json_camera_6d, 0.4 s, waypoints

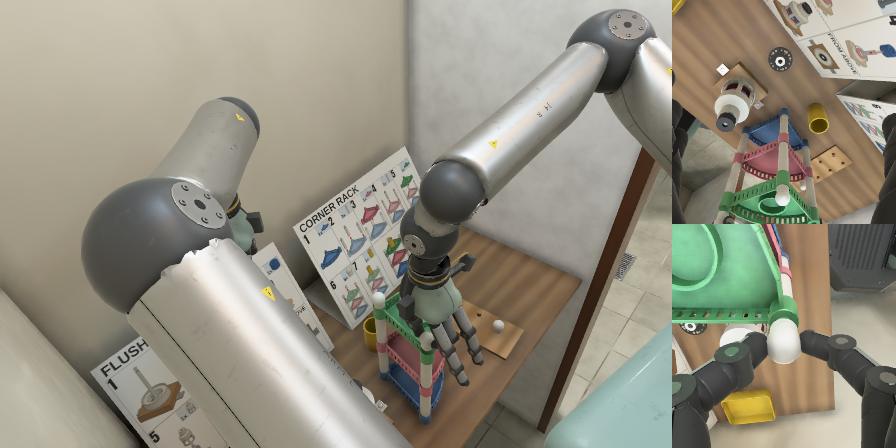R 151 185 734, 12 76 64, 65 42 -63, 17, tips 0 -18 143, 23 80 144, 0 16 145, -23 87 141. L -153 91 759, 12 76 64, -3 -64 77, 126, tips 0 76 145, 23 -74 147, 0 -74 147, -23 -74 147. Base. Camera 916, -12 -76 -64
{"right": {"position": [0.151, 0.185, 0.734], "rotation": [0.750, -0.491, 0.444, 0.651, 0.424, -0.630], "gripper": 0.017, "thumb": [0.000, -0.018, 0.143], "index": [0.023, 0.080, 0.144], "middle": [0.000, 0.016, 0.145], "ring": [-0.023, 0.087, 0.141]}, "left": {"position": [-0.153, 0.091, 0.759], "rotation": [-0.992, 0.114, 0.054, -0.032, -0.639, 0.769], "gripper": 0.126, "thumb": [0.000, 0.076, 0.145], "index": [0.023, -0.074, 0.147], "middle": [0.000, -0.074, 0.147], "ring": [-0.023, -0.074, 0.147]}, "base": [0.000, 0.000, 0.000]}

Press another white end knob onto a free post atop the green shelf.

{"right": {"position": [0.153, 0.198, 0.745], "rotation": [0.749, -0.491, 0.445, 0.651, 0.424, -0.629], "gripper": 0.002, "thumb": [0.000, 0.010, 0.128], "index": [0.023, 0.080, 0.145], "middle": [0.000, -0.027, 0.117], "ring": [-0.023, 0.089, 0.140]}, "left": {"position": [-0.153, 0.091, 0.759], "rotation": [-0.992, 0.114, 0.054, -0.032, -0.639, 0.769], "gripper": 0.126, "thumb": [0.000, 0.076, 0.145], "index": [0.023, -0.074, 0.147], "middle": [0.000, -0.074, 0.147], "ring": [-0.023, -0.074, 0.147]}, "base": [0.000, 0.000, 0.000]}
